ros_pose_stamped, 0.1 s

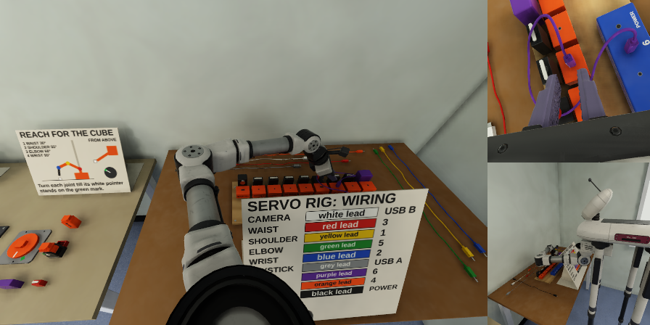R 706 -369 916, -2 -64 -77, -99 14 -9, 21. Base. Camera 250 -3 1477, 69 -3 -72, -4 -100 0
pose: {position: {x: 0.7062, y: -0.3690, z: 0.9157}, orientation: {x: 0.607, y: -0.718, z: 0.252, w: 0.227}}
gripper: {position: 0.0207}
base: {forward: 0.0000, left: 0.0000, turn_left: 0.000}

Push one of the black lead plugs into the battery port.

pose: {position: {x: 0.7119, y: -0.3328, z: 0.9462}, orientation: {x: 0.568, y: -0.762, z: 0.235, w: 0.202}}
base: {forward: -0.0002, left: 0.0001, turn_left: 0.000}
